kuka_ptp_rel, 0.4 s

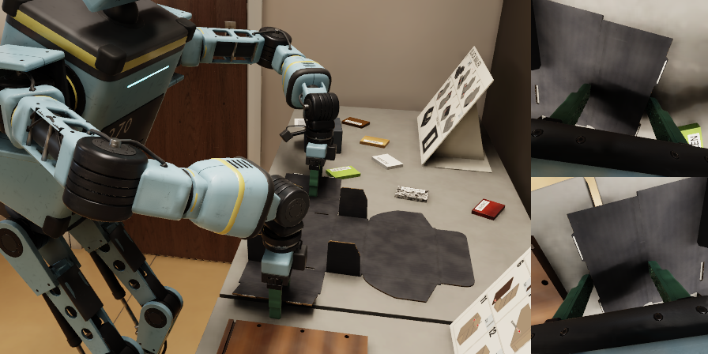R joints 115 39 -110 95 -89 66 -131, 518 -197 17, -2 9 -100, -11 99 9, 80. L joints 105 57 -98 108 -98 72 -121, 466 277 17, 0 -8 -100, -11 99 -8, 80. Torso joints 417. Base. Camera 762 -1033 669, -28 86 -43, 95 32 1

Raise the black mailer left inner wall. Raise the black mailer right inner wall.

R: PTP_REL {A1 0.38, A2 -0.07, A3 1.68, A4 0.92, A5 1.56, A6 0.02, A7 0.37}
L: PTP_REL {A1 0.46, A2 -0.58, A3 1.58, A4 0.45, A5 2.11, A6 0.14, A7 0.36}
